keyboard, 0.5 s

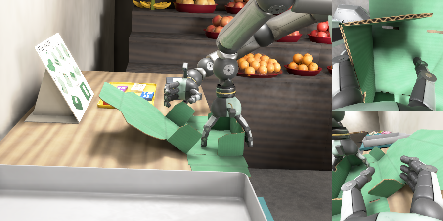R 64 418 1652, -23 10 -97, -97 0 23, 60, tips 0 -40 145, 23 38 147, 0 38 146, -23 37 147. L 210 504 1481, 9 100 0, -100 9 -2, 124, tips 0 71 145, 23 -70 147, 0 -71 147, -23 -70 146. Base. Camera 1309, 1 27 96, 100 -4 0

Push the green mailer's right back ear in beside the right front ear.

R> d56 f3 s11 i1 q8 j3 L> x17
